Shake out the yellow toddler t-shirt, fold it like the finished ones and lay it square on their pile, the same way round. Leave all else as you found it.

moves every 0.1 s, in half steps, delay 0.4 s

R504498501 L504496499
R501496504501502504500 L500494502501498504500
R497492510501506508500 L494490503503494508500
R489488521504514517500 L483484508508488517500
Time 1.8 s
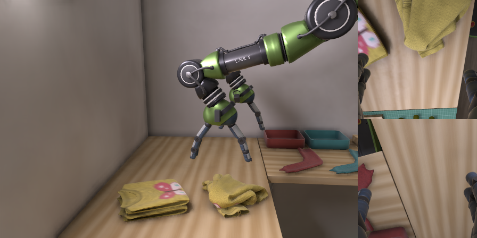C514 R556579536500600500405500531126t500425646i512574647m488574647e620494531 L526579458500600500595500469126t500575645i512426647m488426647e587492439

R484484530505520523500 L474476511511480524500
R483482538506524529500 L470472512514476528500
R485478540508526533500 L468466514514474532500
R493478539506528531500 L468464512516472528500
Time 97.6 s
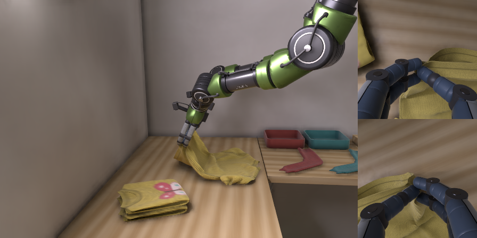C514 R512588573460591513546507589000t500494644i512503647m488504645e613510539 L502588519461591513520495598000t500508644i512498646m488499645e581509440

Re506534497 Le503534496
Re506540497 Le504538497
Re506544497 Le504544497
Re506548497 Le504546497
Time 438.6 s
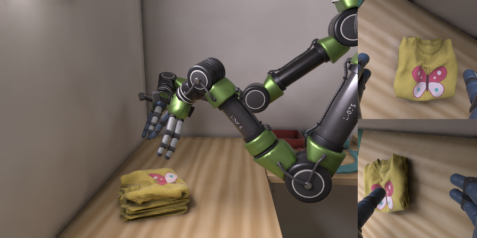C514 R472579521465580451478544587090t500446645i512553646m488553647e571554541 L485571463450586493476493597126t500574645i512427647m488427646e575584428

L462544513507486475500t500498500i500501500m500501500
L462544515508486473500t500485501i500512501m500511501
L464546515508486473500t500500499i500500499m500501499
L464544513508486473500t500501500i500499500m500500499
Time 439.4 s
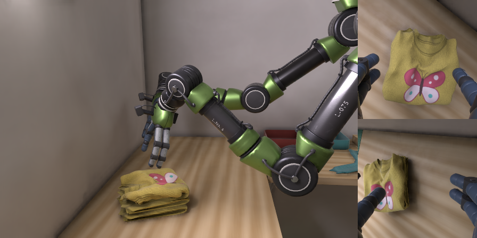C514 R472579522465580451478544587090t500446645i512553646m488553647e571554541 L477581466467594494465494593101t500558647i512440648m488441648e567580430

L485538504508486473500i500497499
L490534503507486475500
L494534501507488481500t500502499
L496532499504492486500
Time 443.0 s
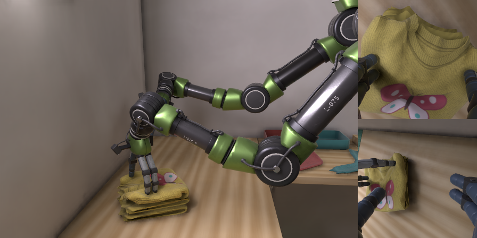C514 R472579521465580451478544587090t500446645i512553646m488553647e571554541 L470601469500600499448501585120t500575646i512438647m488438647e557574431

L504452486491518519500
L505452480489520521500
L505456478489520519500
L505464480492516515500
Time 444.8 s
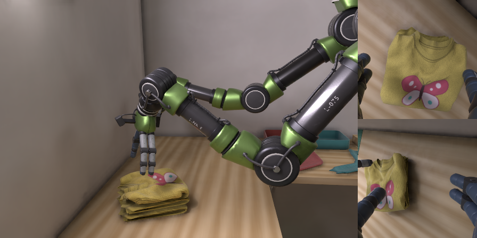C514 R472579521465580451478544587090t500446645i512553646m488553647e571554541 L471584464481598493463500593126t500574646i512427647m488427647e559575431

L543464496497510526500
L541466495497510526500
L541466495497508524500
L535470497497508522500
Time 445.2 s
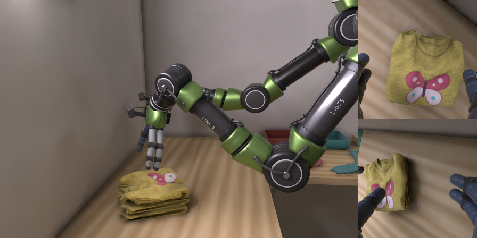C514 R472579521465580451478544587090t500446645i512553646m488553647e571554541 L476579464469595492467497594126t500574646i512427647m488427647e566579430

L529476498498506518500
L518484498
hold
hold
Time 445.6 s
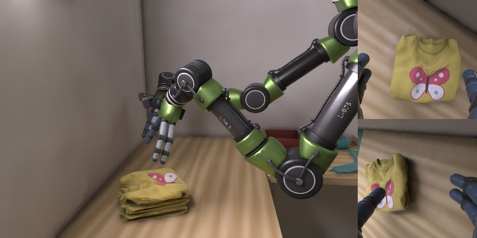C514 R472579522465580451478544587090t500446645i512553646m488553647e571554541 L481574463457590493472495596126t500574646i512427647m488427647e571582429

hold
hold
R503500490502500498500t500492500i500508500m500508500 L506500489504500501500
R503504478503500494500t500484500i500516500m500516500 L507500477506500501500
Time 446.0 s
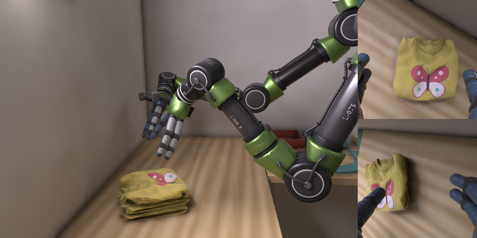C514 R472579522465580451478544587090t500446645i512553646m488553647e571554541 L484571463450586493475494597126t500574646i512427647m488427647e575584428

R501510462505500491500t500482500i500518500m500516500 L512500459510500501500
R501512448508498487500t500487500i500514500m500513500 L513500447512500502500
R500514439510498483500 L514500437512500502500
R500516437510498483500i500502500m500503500 L515502433514500502500
R500516437510500483500t500499500 L517502432514500502500
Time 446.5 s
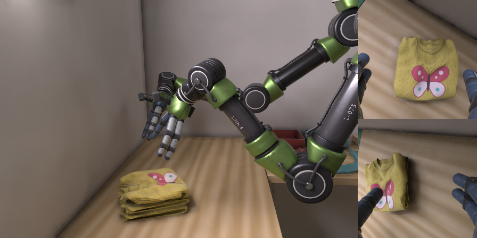C514 R472579521465580452479544587103t500439646i512559647m488560647e571554541 L485571462450586494475492597126t500574646i512427647m488427647e576584427

R500516437510500483500 L517502432514500502500
R500516437510500483500 L517500432514502502500
R501516436511500481500 L517500432514502502500
R502518438511500481500 L517500432514500502500
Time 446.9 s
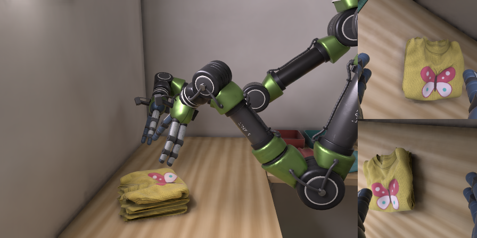C514 R472582512473585455481541589126t500426646i512573647m488573647e568553536 L487571453449586500476486596126t500574646i512427647m488427647e580586423

R503516436511500481500 L517500432514500502500
R502516438510498483500 L515502433514500502500
R502516440510498483500 L517502436514500502500
R501512448510500487500 L514500443512500502500
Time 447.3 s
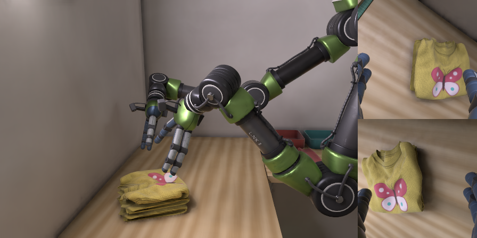C514 R472585502481590460485538591126t500426645i512573647m488573647e566550531 L489572443448585507476478595126t500574646i512427647m488427647e585587418

R502512456508500489500 L512500455510500501500
R505522464 L508500471
R506536469
R509548475
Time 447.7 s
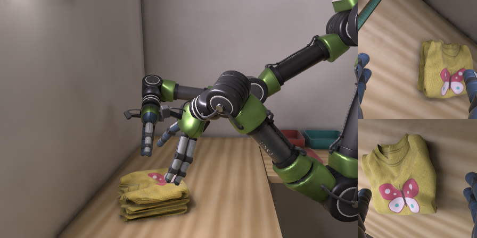C514 R472588491492594466488533594126t500426645i512573647m488573647e561544523 L491572431447584515477469592126t500574646i512427647m488427647e589588414

R509554481
R508548485
R508540487500500500500
R508526483
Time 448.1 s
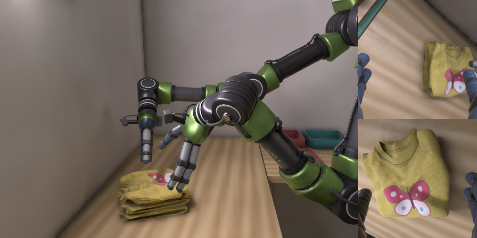C514 R472591486495595468489531594126t500426645i512573647m488573647e560542521 L492572426447583518477466591126t500574646i512427647m488427647e590589413

R509514479
R510504473
R512500469
R512498467
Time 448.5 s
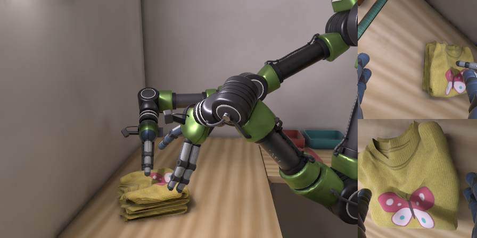C514 R473600483495595468490531594126t500426645i512573647m488573647e560542519 L492572426447583518477466591126t500574646i512427647m488427647e590589413

R512498467
R512496467
R512496469
R510496471
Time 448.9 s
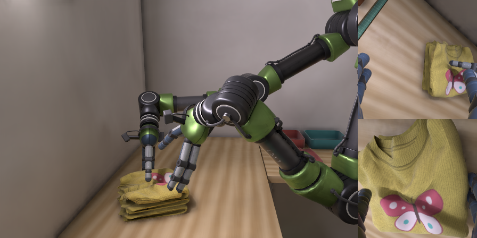C514 R474601478495595469490531595126t500426645i512573647m488573647e561544517 L492572426447583517477466591126t500574646i512427647m488427647e590589413

R509496475
hold
hold
R503498504
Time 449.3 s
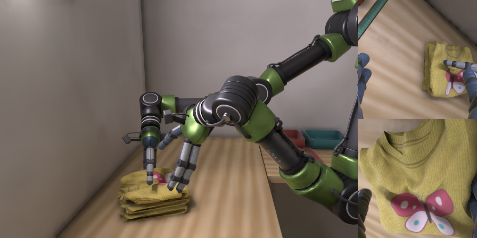C514 R475601474495595469490531595126t500426645i512573646m488573647e562546515 L492572426447583517477466591126t500574646i512427647m488427647e590589413

R500498516
R496498530
R493498539
R492498545
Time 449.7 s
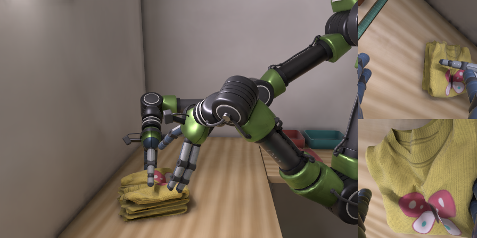C514 R476601471495595469490531595126t500426645i512573646m488573647e563547513 L492572426447583517477466591126t500574646i512427647m488427647e590589413

R492496547
R492488543
R495478536
R499464526
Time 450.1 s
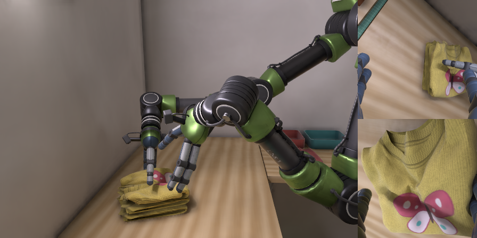C514 R475601474495595468490531595126t500426645i512573646m488573647e562546515 L492572426447583517477466591126t500574646i512427647m488427647e590589413

R500450518
R501440506
R504440499
R504454497
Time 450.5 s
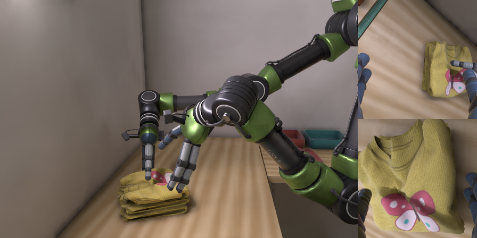C514 R474600481495595468489531594126t500426645i512573646m488573647e561543518 L492572426447583517477466591126t500574646i512427647m488427647e590589413

hold
hold
hold
hold
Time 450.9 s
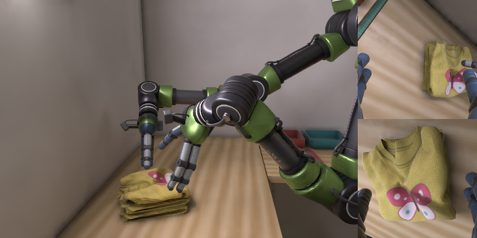C514 R473591482495595468489531595126t500426645i512573646m488573647e561543519 L492572426447583517477466591126t500574646i512427647m488427647e590589413

R504498501
R504498499
R506494487
R508490473
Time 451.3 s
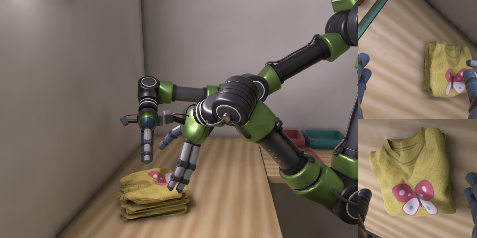C514 R473589482495595468490531595126t500426645i512573646m488573647e561543519 L492572426447583517477466591126t500574646i512427647m488427647e590589413

R510490455
R513494445
R515502446
R517508452
R512518467
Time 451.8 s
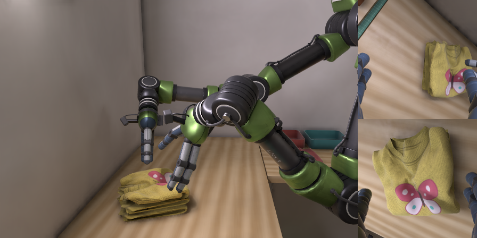C514 R474588479496595468490531595126t500426645i512573646m488573647e561544518 L492572426447583517477466591126t500574646i512427647m488427647e590589413

R509528479
R505536491
R504538497
R504536501
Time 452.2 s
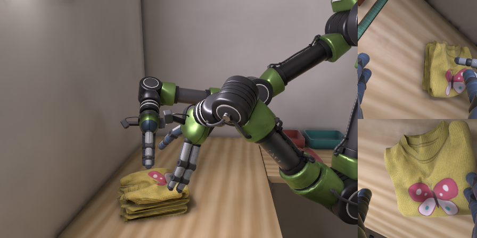C514 R475589471496595469489531595126t500426645i512573646m488573647e562545514 L492572426447583517477466591126t500574646i512427647m488427647e590589413

R504532501
R504526501
R504518501
hold
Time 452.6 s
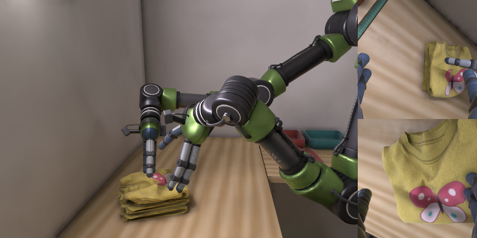C514 R476595469496595468490531595126t500426645i512573646m488573647e563546513 L492572426447583517477466591126t500574646i512427647m488427647e590589413

hold
hold
hold
R504494503
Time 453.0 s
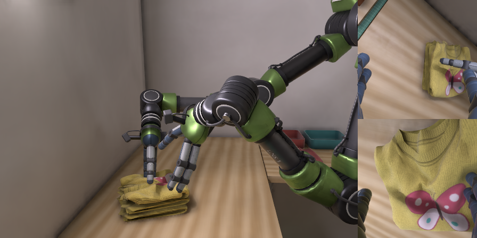C514 R476599469496595468490531595126t500426645i512573646m488573647e563546513 L492572426447583517477466591126t500574646i512427647m488427647e590589413

R504486503
R502476502
R502466500
R502458500
R504452501
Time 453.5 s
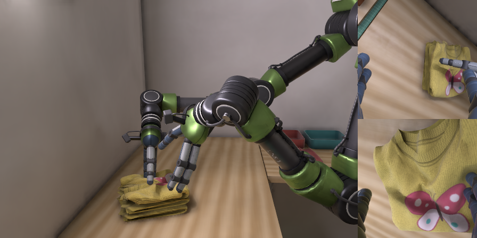C514 R476599469495595469490531595126t500426645i512573646m488573647e563546513 L492572426447583517477466591126t500574646i512427647m488427647e590589413

R504450503
R501452504
R501466504
R501480504
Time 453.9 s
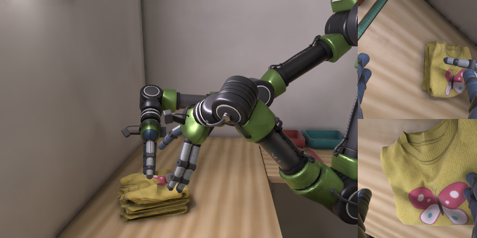C514 R476594469495595469490531595126t500426645i512573646m488573647e563546513 L492572426447583517477466591126t500574646i512427647m488427647e590589413

hold
hold
hold
hold
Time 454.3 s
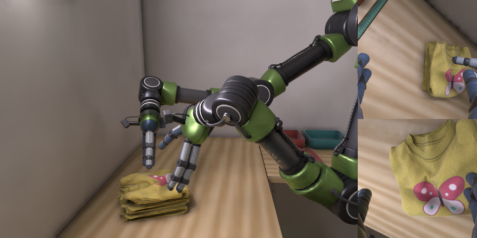C514 R476587469495595469490531595126t500426645i512573646m488573647e563546513 L492572426447583517477466591126t500574646i512427647m488427647e590589413

hold
R504498503
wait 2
R505492509501500506500
R506484517501502510500
R508472531502502518500
R511464540503502525500
R512460546502502529500
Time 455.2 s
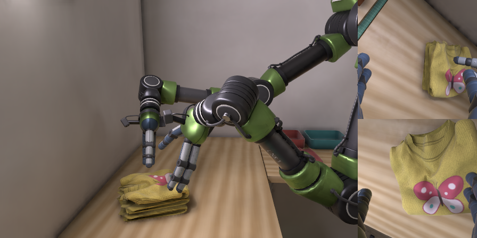C514 R476587470495595468490531595126t500426645i512573646m488573647e563546513 L492572426447583517477466591126t500574646i512427647m488427647e590589413

R512456548502504531500
R511456550502504531500
R511456550504504531500
R511456550504502531500
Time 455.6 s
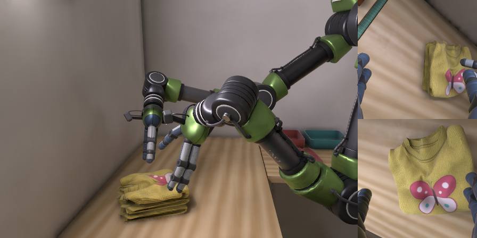C514 R476583474486594470487529595126t500426645i512573646m488573647e568554515 L492572426447583518477466591126t500574646i512427647m488427647e590589413

R510458548504502531500
R508464543503502527500
R507470535501502522500
R507480523
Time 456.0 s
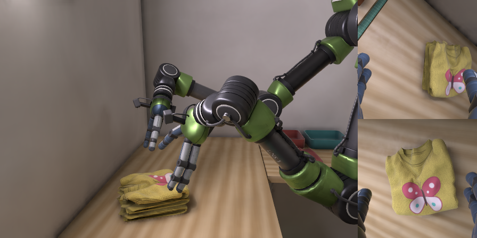C514 R477577481471591471485526596126t500426645i512573646m488573647e572559518 L492572426447583518477466591126t500574646i512427647m488427647e590589413

hold
hold
hold
hold
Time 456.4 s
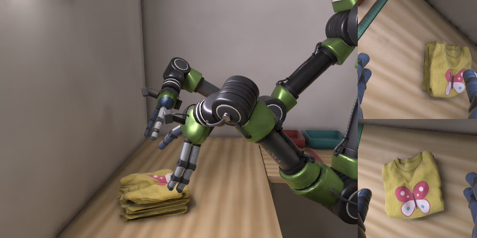C514 R478571488456586473483521596126t500426645i512573646m488573647e577564521 L492572426447583518477466591126t500574646i512427647m488427647e590589413

R507496511500502502500 L504494501
R511494524500504502500 L506490499500502500500
R517490543498506502500 L508482497498504498500
R521486557498508502500 L511478495498506498500
R523484568496508501500 L511474493499506496500
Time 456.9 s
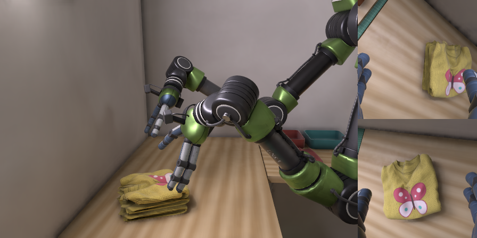C514 R478570490455585473483521596126t500426645i512573646m488573647e578565521 L492572426447583517477466591126t500574646i512427647m488427647e590589413

R527482572496510501500 L511474493499506496500
R527482572496510501500 L511472493499506496500
R527482570496510501500 L511474493499506496500
R527482572498508502500 L511472493499506496500
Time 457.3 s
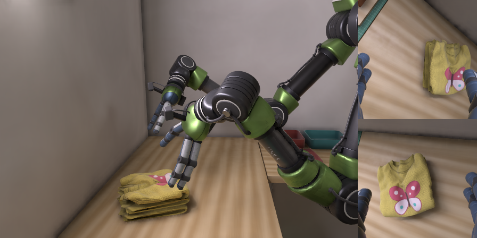C514 R480568496453584474485522596126t500426645i512573646m488573647e579566524 L493570426448584518479467592126t500574646i512427647m488427647e588588412

R527484572498508502500 L511474493499508496500
R527484572498508502500 L511474493
R527484572496510501500 L509472493498506498500
R527482572496510499500 L511472493499506496500
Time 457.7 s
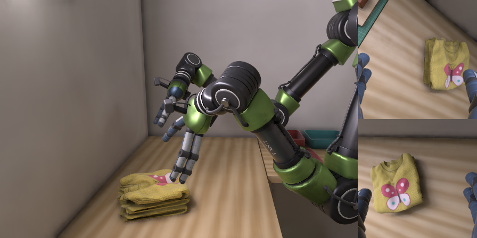C514 R484566507451583474490524597126t500426645i512573646m488573647e582568528 L495566424451585519481468593126t500574646i512427647m488427647e584587411

R527482570496510499500 L509474493499508496500
R524486562498508500500 L509478495
R520488549498506502500 L506482497
R512492530498504502500 L506488497500502498500
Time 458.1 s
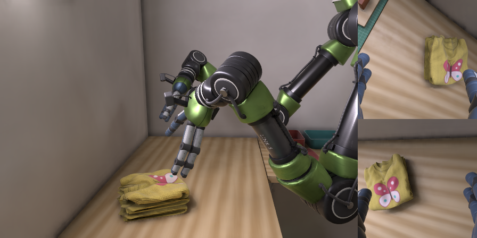C514 R487564518449582475495526596126t500426645i512573646m488573647e585570533 L496562423453586520484469594126t500574646i512427647m488427647e580586409

L504492499
hold
R504498503
hold
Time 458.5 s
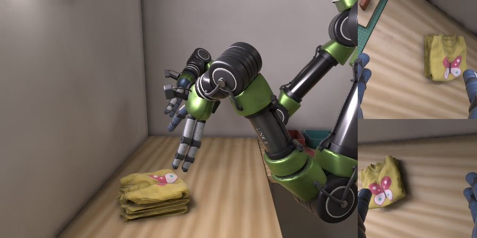C514 R491561528448582476499527596126t500426645i512573646m488573647e587571537 L497559423455587521486469594126t500574646i512427647m488427647e576584408

hold
hold
R502498500
hold
